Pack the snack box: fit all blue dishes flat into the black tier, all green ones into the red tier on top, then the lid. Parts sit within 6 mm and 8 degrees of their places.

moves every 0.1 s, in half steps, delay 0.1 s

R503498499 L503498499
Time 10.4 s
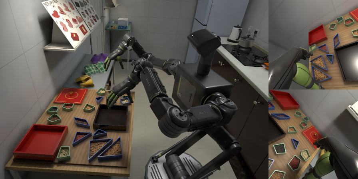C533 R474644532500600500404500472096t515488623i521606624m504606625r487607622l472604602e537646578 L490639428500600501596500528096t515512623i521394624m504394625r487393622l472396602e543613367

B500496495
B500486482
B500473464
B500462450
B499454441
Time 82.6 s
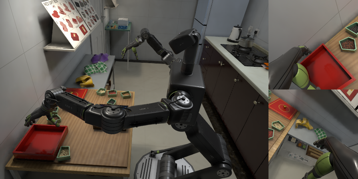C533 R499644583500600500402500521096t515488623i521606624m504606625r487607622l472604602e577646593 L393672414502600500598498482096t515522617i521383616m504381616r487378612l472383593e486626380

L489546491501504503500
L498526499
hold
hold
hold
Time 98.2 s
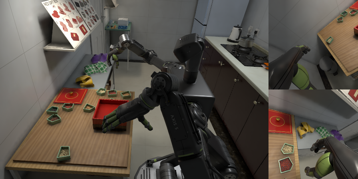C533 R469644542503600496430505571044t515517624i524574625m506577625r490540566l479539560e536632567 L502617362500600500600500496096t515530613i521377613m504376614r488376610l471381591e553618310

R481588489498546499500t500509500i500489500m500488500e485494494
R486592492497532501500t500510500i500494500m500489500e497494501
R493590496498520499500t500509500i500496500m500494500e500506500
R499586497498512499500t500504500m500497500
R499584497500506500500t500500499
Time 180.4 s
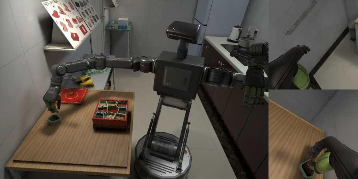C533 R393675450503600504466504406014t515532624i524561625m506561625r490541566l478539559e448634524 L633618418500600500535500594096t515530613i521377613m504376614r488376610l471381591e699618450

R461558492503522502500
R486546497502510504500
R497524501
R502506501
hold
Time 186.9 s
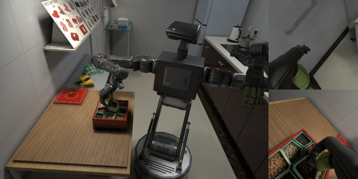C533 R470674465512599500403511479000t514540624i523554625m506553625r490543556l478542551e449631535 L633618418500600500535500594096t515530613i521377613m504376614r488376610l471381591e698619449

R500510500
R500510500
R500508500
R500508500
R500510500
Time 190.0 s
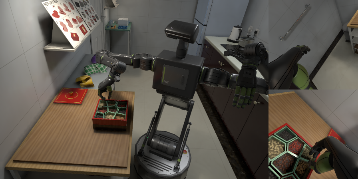C533 R464670488512599499401511493014t515532625i524561625m506561625r490540566l479539559e453631564 L619618418500600500548500588096t515530613i521377613m504376614r488376610l471381591e685619440

B479490436
B481491442
B485493452
B489495467
B495498484
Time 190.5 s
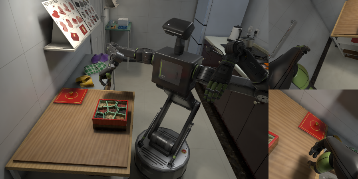C533 R460670526511599496402511515014t515532625i524561625m506561625r490540566l479539559e464631599 L596617425500600500566500576096t515530613i521377613m504376614r488376610l471381591e668619432

hold
hold
hold
hold
hold
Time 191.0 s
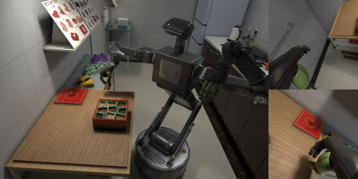C533 R460670528511599496402511516014t515532625i524561625m506561625r490540566l479539559e465631600 L595618425500600500567500575096t515530613i521377613m504376614r488376610l471381591e667619431

R478494502500496500500t500492500i500508500m500508500
R453488498501492503500t500488500i500512500m500512500
R427490495502488504500
R406496495501484505500
R390504495501482505500
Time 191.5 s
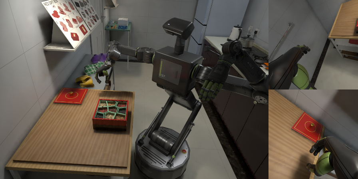C533 R448668527510600498401510509036t515521625i524572625m506572625r490540566l479539559e466631602 L595618425500600500567500575096t515530613i521377613m504376614r488376610l471381591e667619431

R384512494501480507500
R386524495501480507500
R388536494501480507500
R393550494501482507500
R397556494501482507500
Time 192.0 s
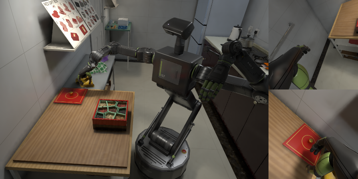C533 R417675525505600500401505491038t515520625i524573625m506573625r490540566l479539559e464633600 L595618425500600500567500575096t515530613i521377613m504376614r488376610l471381591e667619431

R406550495499484506500
R417538496499486506500
R442528497499490506500
R465520496500494504500e495500485
R485510498
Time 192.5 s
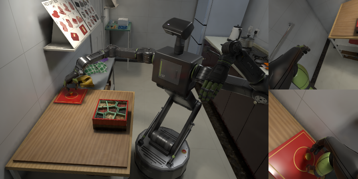C533 R395686524501600500402501478038t515520625i524573625m506573625r490540566l479539559e462636593 L594618425500600500567500575096t515530613i521377613m504376614r488376610l471381591e667619431

R497500498499498502500
hold
R502498501499500502500
hold
hold
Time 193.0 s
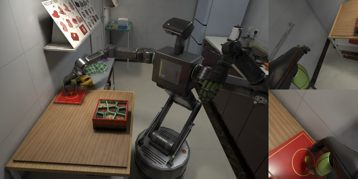C533 R394687524500600500403500477038t515520625i524573625m506573625r490540566l479539559e462636593 L595618425500600500567500575096t515530613i521377613m504376614r488376610l471381591e667619431

R504508498
R505518496
R505524496499500502500
R502526497
R501522498
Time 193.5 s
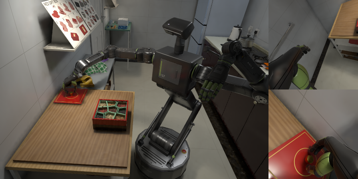C533 R394691523499600499403499477038t515520625i524573625m506573625r490540566l479539559e462637593 L595618425500600500567500575096t515530613i521377613m504376614r488376610l471381591e667619431

R502516501
hold
R502500501
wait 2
R500502500t500506500i500496500m500495500
hold
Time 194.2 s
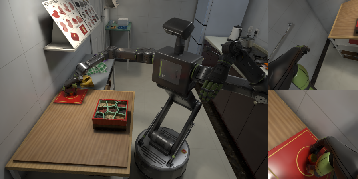C533 R394694523499600499403499477037t515521625i524573625m506573625r490540566l479539559e462638592 L595618425500600500567500575096t515530613i521377613m504376614r488376610l471381591e667619431

Ri500496500m500495500
Rt500507500i500496500m500495500
R499504502i500496500m500495500
Rt500507499i500496500m500495500
Rt500508499i500495500m500495500
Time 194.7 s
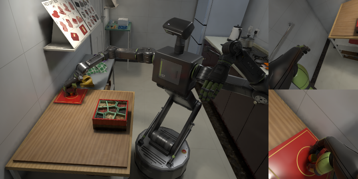C533 R394694523500600499403499477025t515525625i524566625m506564625r490540566l479539559e462638592 L595618425500600500567500575096t515530613i521377613m504376614r488376610l471381591e667619431

Ri500496500m500495500
Rt500503500i500495500m500495500
Rt500501500i500495500m500495500
Ri500495500m500494499
Rt500507498i500499499m500498498
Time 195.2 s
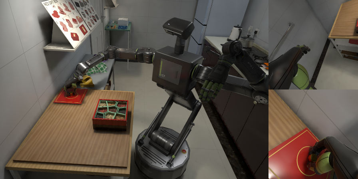C533 R394694523500600499403499477016t515528625i524560626m506558626r490540566l479539559e462638592 L595618425500600500567500575096t515530613i521377613m504376614r488376610l471381591e667619431

Rt501515496i499496498m500495497r500500498l500501498
R502500501t502523493i498493497m500493496r500500497l501500497
R500478500t502523492i498492497m500491495l501500497
R502452497t502521493i498491497m499490495r500500497l501500497
R529446477t502519494i499490497r500500497
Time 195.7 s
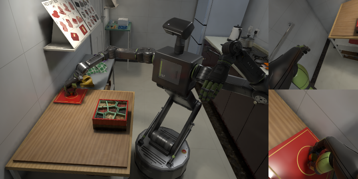C533 R394692523500600500403500477012t515532624i523561625m506558625r490540563l479539557e462637593 L594618425500600500567500575096t515530613i521377613m504376614r488376610l471381591e667619431

R559452458l500500498
R574452448r500500497l500500498
R575446446
R575442446r500501497l500501498e491484476
R572440447
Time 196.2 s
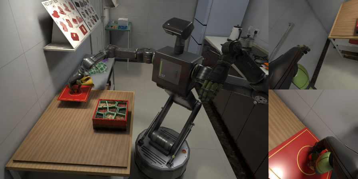C533 R411679511499600499403499477011t515532624i524560625m505557625r490540559l479539553e460634589 L595618425500600500567500575096t515530613i521377613m504376614r488376610l471381591e667619431

R575440446
R575446446r499501498l500501499
R577454445
R582466441
R583478439t501518494i497490496r500502499l500501499e490488437
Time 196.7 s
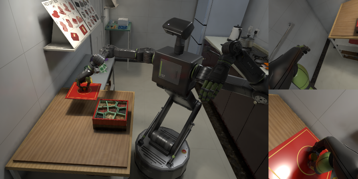C533 R432665496499600500403499477011t515532624i524560625m505557625r490541556l478541552e457632576 L595618425500600500567500575096t515530613i521377613m504376614r488376610l471381591e667619431

R586488438e492490429
R586492438e498494427
R586498438e501496422
R581500443e505496422
R574504448e509482427
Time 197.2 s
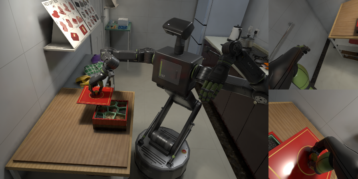C533 R455663479499600500403499477011t515532624i523560625m505557625r490543556l478542551e457630555 L595618425500600500567500575096t515530613i521377613m504376614r488376610l471381591e667619431

R553514463e509474452 Le500500500
R530522480498498499500e505480480
R512516495e502496492
Re500496500
R500498504
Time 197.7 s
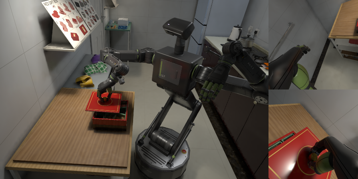C533 R465667472499600500403499477011t515532624i523560625m505557625r490543556l478542551e458626548 L595617425500600500567500575096t515530613i521377613m504376614r488376610l471381591e667618431

hold
hold
hold
R500496504
hold
R500496504
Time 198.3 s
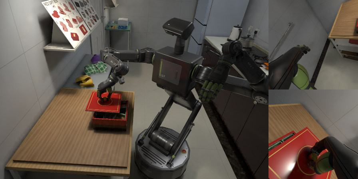C533 R465668472500600500403499476011t515532624i523560625m505557625r490543556l478542551e458626549 L595618425500600500567500575096t515530613i521377613m504376614r488376610l471381591e667619431

hold
hold
R512498495
R523498488502502501500
R530500483e510482467
R535500479503500499500e512474463
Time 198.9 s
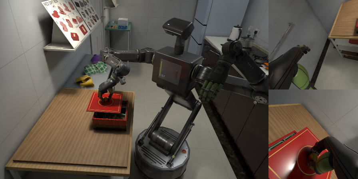C533 R468668470499600500403499477011t515532624i523560625m505557625r490543556l478542551e459625544 L595618425500600500567500575096t515530613i521377613m504376614r488376610l471381591e667619431

R534504480t500518494m501491496e515474462
R530512485502502501500e512476470
R516514493e508490482
R505514499e501504494
R501512503e500504500
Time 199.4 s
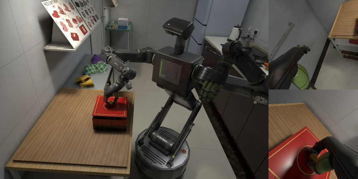C533 R475671466499600502402499478011t515532624i523560625m507557625r490543556l478542551e462621537 L595618425500600500567500575096t515530613i521377613m504376614r488376610l471381591e667618431

R501506503
R502502501
R503498499
R504498498
R506498497
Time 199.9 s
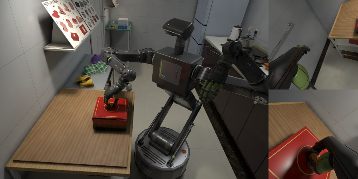C533 R475673465499600503402500478012t515532624i523560625m507557625r490543556l478542551e462621537 L595618425500600500567500575096t515530613i521377613m504376614r488376610l471381591e667619431

R507498495498500499500
R507498495
R505500499497500498500
R503502499495498497500
R501504503495498497500
